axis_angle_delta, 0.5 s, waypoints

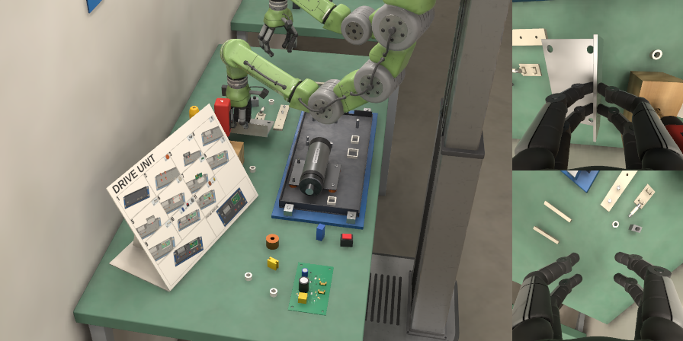R 474 -342 168, 0 1 -100, 79 61 0, 51, tips 19 -34 147, 18 33 146, -18 33 146, -18 -33 146. L 526 11 89, 0 -8 -100, 3 100 -8, 0, tips 18 5 144, 18 -9 146, -18 -9 146, -18 5 144. Base. Camera 106 1711 1246, 17 -78 -61, -98 -20 -2

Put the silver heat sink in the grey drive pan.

right position: 0.0 0.0 0.0; gripper: 5.1; thumb: 0.0 0.0 0.0; index: 0.0 0.0 0.0; middle: 0.0 0.1 0.0; ring: 0.0 -0.1 0.0
left position: -7.9 -4.5 3.2; rotation: -0.06 0.02 -1.00 33.7; thumb: 0.0 -2.7 -1.7; index: 0.0 4.6 -3.9; middle: 0.0 4.6 -3.9; ring: 0.0 -3.9 -2.9
base: 0.0 0.0 0.0
